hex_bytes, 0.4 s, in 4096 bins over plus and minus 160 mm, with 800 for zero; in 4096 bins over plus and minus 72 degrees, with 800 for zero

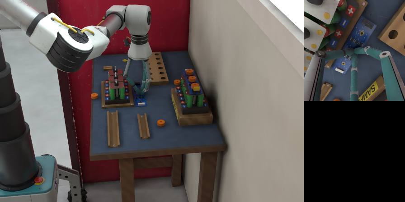R -45 789 1280, 0 100 0, 99 0 14, 0, tips 0 -6 199, 5 3 200, -4 2 201. Camera 804, 0 55 84, 100 1 0

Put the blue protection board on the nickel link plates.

7A981680D800800800FFF8008008008008008008117FD7FE
